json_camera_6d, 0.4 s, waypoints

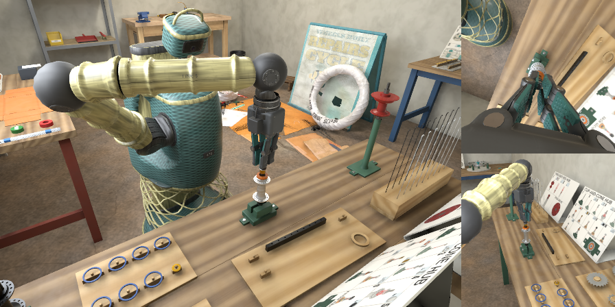R 89 13 775, 1 86 52, 71 36 -61, 11. Base. Camera 622, 0 -85 -52
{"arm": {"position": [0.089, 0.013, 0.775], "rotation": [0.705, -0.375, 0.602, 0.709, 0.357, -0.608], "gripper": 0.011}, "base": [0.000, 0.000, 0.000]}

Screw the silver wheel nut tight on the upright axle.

{"arm": {"position": [0.088, 0.012, 0.776], "rotation": [0.993, 0.050, -0.103, -0.114, 0.516, -0.849], "gripper": 0.000}, "base": [0.000, 0.000, 0.000]}
